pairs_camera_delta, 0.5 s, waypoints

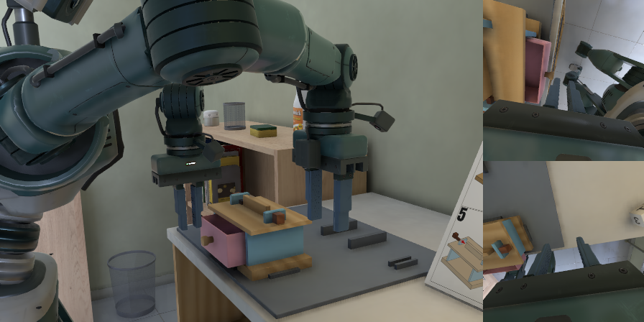R 123 79 670, 2 98 18, 47 15 -87, 50. L -90 105 819, 4 98 18, -90 12 -42, 15. Base. Camera 347, -4 -98 -18

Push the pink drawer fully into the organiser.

R: position x=+0 y=+0 z=+0 | L: position x=+9 y=+35 z=+11 rotation rx=+0.0 ry=+0.0 rz=+0.1
